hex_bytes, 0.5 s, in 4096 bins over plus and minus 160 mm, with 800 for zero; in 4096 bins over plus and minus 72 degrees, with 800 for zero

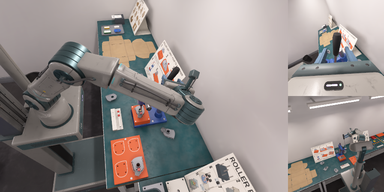R 127 449 462, -6 36 93, 96 28 -5, 59. Camera 888, 2 77 64, 100 -2 0

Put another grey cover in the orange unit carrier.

5A03D28168256654C4611
